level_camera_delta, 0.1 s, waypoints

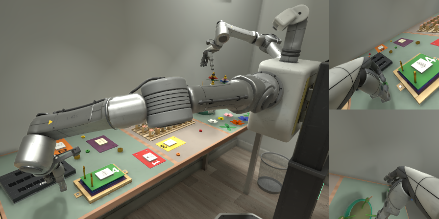R 289 252 1464, 0 100 0, -31 0 95, 104, tips 9 -10 133, 25 112 135, 7 113 135, -11 113 131. L -307 504 585, 19 97 14, 57 0 -82, 2, tips 18 -38 123, 19 -64 125, 7 -48 73, -11 -45 65. Base. Camera 569, 2 36 93, 100 -5 0

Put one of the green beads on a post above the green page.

R500500500500499500500 L569461526501530499498t500496499i500504498m500500500r500500500 B500499500
